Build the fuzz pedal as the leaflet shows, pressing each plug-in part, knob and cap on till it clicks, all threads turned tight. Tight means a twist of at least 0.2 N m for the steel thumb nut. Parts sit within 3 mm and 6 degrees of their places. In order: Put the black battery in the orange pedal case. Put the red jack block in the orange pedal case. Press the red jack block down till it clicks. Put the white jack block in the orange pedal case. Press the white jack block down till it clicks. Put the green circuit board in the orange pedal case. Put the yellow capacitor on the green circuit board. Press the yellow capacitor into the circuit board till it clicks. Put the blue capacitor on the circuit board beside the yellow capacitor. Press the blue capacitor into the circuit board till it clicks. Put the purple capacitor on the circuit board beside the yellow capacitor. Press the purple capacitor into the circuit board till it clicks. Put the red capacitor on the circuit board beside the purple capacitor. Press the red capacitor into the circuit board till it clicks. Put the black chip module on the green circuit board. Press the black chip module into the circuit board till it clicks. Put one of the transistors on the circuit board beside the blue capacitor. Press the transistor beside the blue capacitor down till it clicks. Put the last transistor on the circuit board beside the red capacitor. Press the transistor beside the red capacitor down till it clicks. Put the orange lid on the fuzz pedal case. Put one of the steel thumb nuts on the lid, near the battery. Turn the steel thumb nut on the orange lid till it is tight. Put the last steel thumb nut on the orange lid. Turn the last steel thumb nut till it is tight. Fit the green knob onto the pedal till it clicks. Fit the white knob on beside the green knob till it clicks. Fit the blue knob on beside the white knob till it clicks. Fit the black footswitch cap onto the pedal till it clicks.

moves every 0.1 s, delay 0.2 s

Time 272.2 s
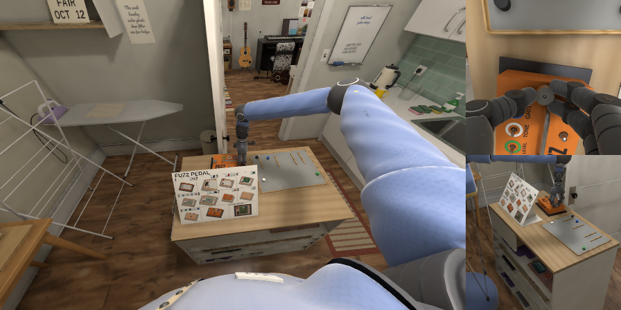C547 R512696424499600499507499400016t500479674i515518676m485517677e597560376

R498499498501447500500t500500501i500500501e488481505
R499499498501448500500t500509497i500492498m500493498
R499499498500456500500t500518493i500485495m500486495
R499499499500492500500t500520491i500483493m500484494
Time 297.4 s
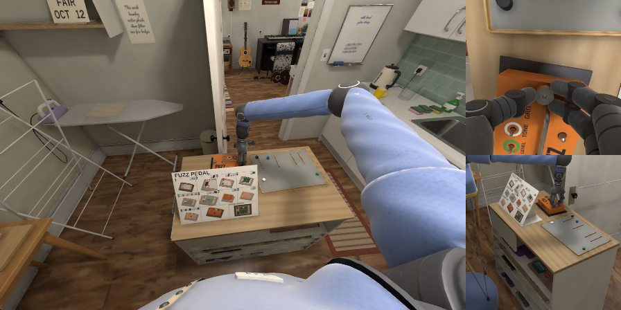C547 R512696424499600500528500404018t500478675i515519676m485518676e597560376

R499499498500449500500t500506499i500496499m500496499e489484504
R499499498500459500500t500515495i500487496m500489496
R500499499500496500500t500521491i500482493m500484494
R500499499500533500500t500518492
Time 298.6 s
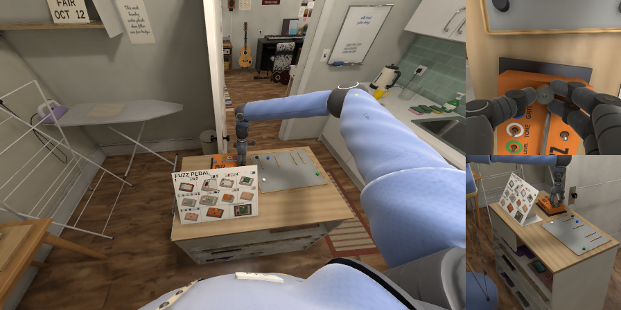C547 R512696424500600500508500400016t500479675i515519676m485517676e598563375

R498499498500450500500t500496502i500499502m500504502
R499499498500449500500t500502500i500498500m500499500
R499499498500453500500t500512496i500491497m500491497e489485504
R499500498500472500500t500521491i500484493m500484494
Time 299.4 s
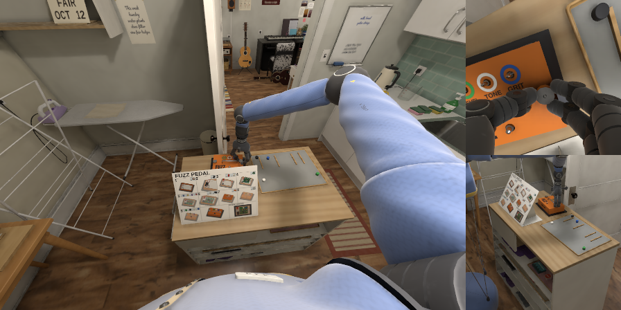C547 R512696424500600499593500464014t500481674i515519677m485516676e593552378

R499499499500524500500t500519492
R500499500500543500500t500517493i500485495m500486495
R500499500501550500500t500515494i500488496m500487495e508519497
R500499499501550500500t500512495i500491497m500490496
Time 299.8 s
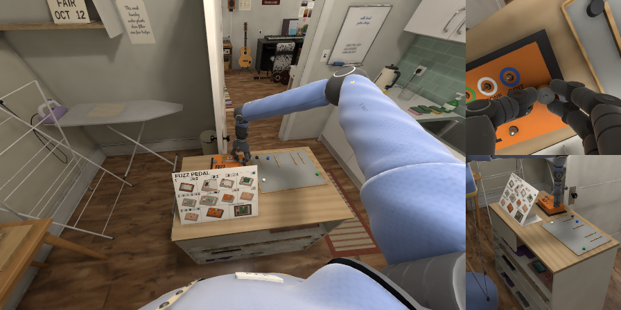C547 R512696424500600499582499443013t500481675i515517677m485516677e594556377

R500499499500550500500t500505498i500496499m500496499
R500499499500550500500t500500499i500501500m500501500
R500499499500524500500t500499500i500502500m500502500
R499500498500484500500t500498500i500503500m500502500e495494502
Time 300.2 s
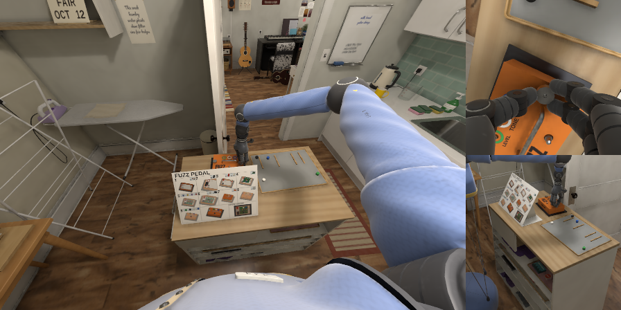C547 R512696424500600499530500405014t500480675i515517677m485516677e597561376

R498500498500458500500t500499500m500502500
R498499499501450500500
R499499499500449500500t500497501i500501501m500502501
R499500498500449500500t500507498i500494498m500494498
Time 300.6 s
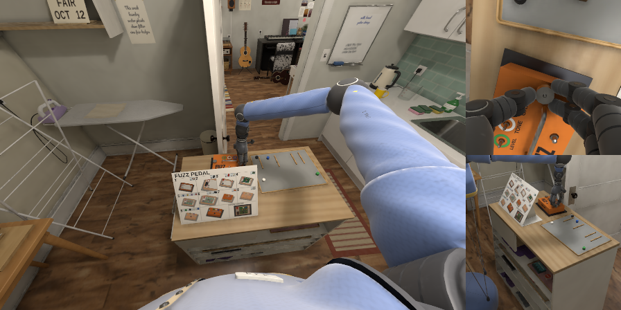C547 R512696424500600499545500411019t500478675i515520677m485519677e596558377

R499499499500458500500t500516494i500487496m500487496
R500499499500496500500t500522491i500482493m500483494e497499501
R500499499500533500500t500519492i500484494e503511499
R500499499500548500500t500519492i500484494m500485494
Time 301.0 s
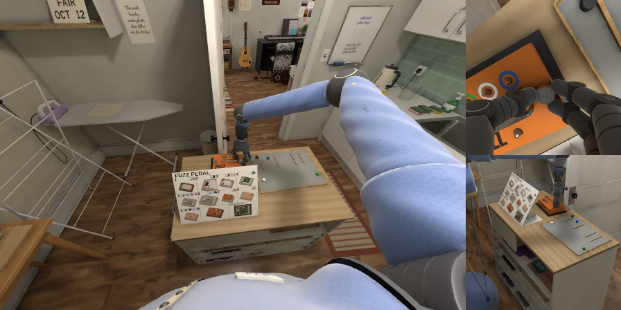C547 R512696424500600499589500455014t500481674i515519677m485516676e594553378

R501499499500550500500t500514495i500489497m500489496
R500499499500550500500t500506498i500496499m500495499
R500499499500550499500t500499500i500501500m500501500
R500499498500524499500t500499500i500502500m500502500
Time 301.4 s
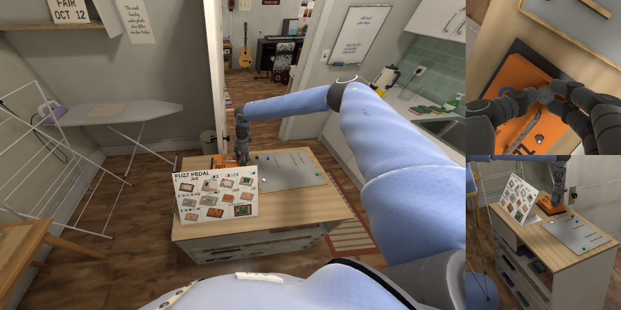C547 R512696424499600499539500408013t500481675i515517677m485516677e598561376

R499499498500484500500t500499500e496496502
R498499499500458500500
R498499499500450500500
R498499498500450500500t500498501i500501501m500501501e489482504
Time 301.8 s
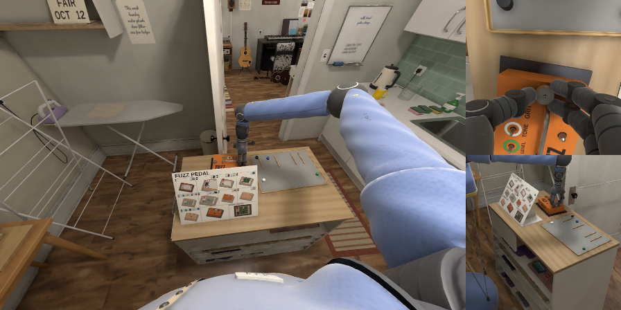C547 R512696424500600499528500404017t500479675i515519677m485518677e597560376

R498499498500449500500t500508498i500494499m500494499
R499499498500458500500t500517494i500487496m500487496
R500499499500495500500t500521491i500482493m500484494
R500499500500533500500t500519492i500484494
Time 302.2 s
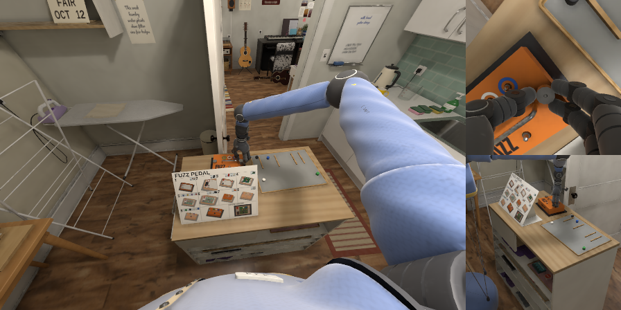C547 R512696424500600499581500442017t500479675i515520677m485518677e594554377

R501499500500549500500t500517493m500487495
R501499499500551500500t500511496i500490497m500492497
R500499499501550500500t500505498i500496499m500497499e506518497
R500499499500550500500t500500499i500501500m500501500
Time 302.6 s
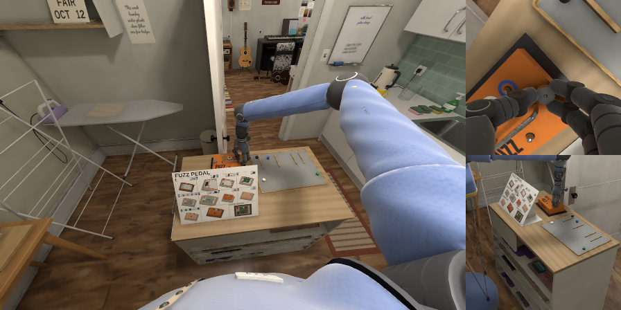C547 R512696424500600499563500422013t500481675i515517677m485515677e596557377

R500500499500524500500t500499500i500502500m500502500
R499500498500484500500t500498500i500503500m500502500
R498499498500458499500
R498499498500450500500e489483505
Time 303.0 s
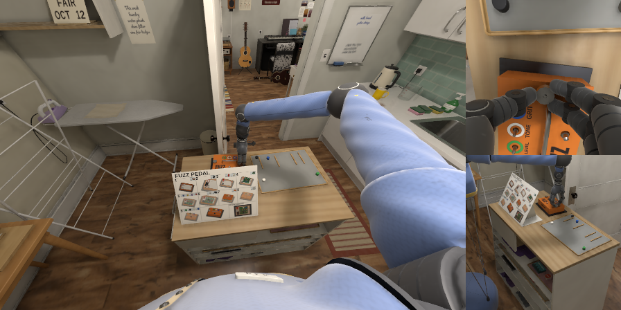C547 R512696424499600500512500401016t500479675i515519677m485517677e598563376

R498499499500449500500t500498501i500501501m500502501
R499499499500449500500t500507498i500494499m500495499
R499499498500458500500t500516494i500487496m500487496
R500499499500495500500t500521491i500483493m500483493
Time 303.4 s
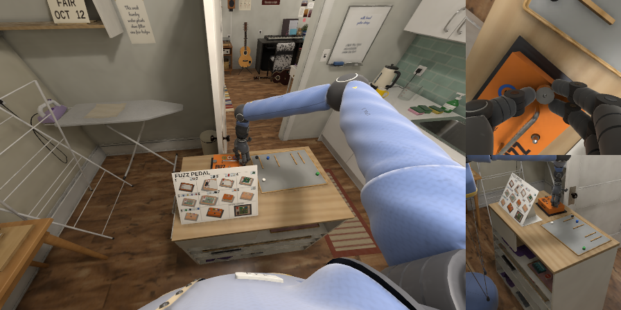C547 R512696424500600500575500434020t500478675i515521677m485518677e594554377

R500499500500533500500i500485494m500486494
R500499499500549500500t500519492i500484494m500485494e507517497
R500499499500550500500t500515494i500488496m500487496
R500499499501550500500t500507498i500495499m500495499
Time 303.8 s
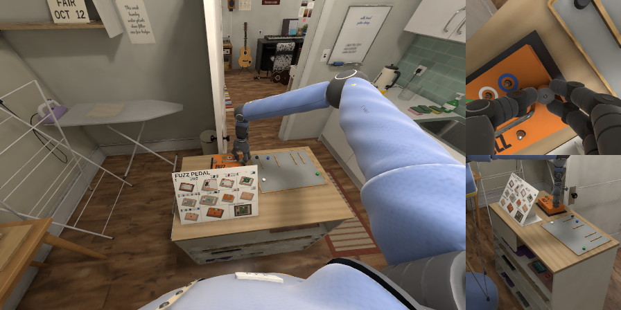C547 R512696424500600499576500436012t500481674i515517676m485516676e595556377

R500499499500550500500t500499500i500501500m500501500
R500499499500524500500t500499500i500502500m500502500
R499499498500484499500t500499499
R498499498500458499500e490486504
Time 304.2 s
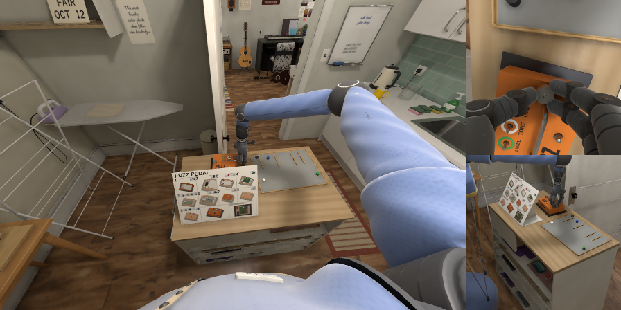C547 R512696424499600500512500401014t500480675i515517677m485516677e598563376

R498499499500451500500
R499499499500450500500t500498501i500501501m500502501
R499499498500449500500t500507499i500494499m500495499e489483504
R499499499500458500500t500516494i500487496m500488496
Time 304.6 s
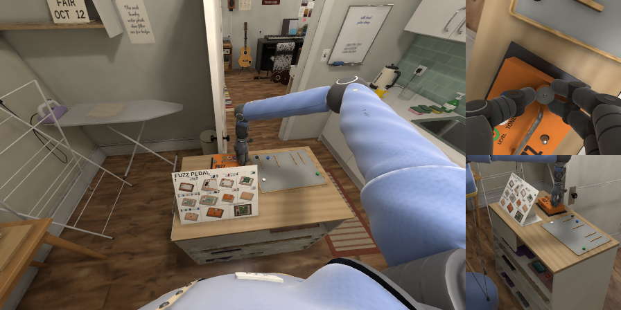C547 R512696424500600499562500421018t500478674i515520677m485517677e595557377

R499499499500495500500t500521492i500483494m500484494
R500499500500533500500
R501499500500549500500t500518493
R501499499501551500500t500513495i500489496m500489496e509520496
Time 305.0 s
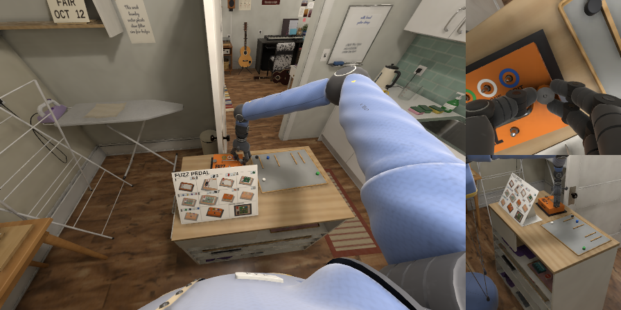C547 R512695424500600499582500443013t500481674i515517677m485515676e595555377

R500499499501551500500t500506498i500496499m500495499
R500499499500550500500t500500499i500501500m500501500
R500499499500524500500t500498500i500502500m500502500
R499499499500484500500i500502500e495494502
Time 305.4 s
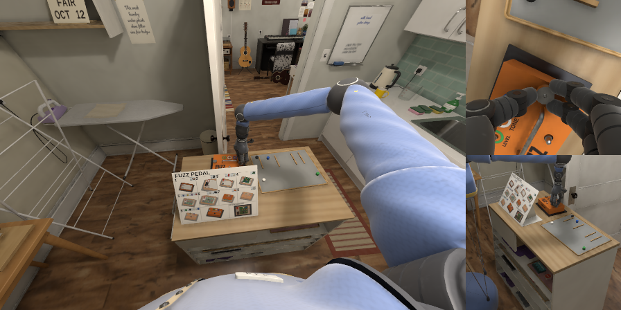C547 R512696424500600500521500402014t500480675i515517677m485516677e598564375

R498499498500458500500
R498499498500450500500i500501500m500501500
R499499498500450500500t500502500i500498500m500499500
R499499499500449500500t500511496i500491497m500492497
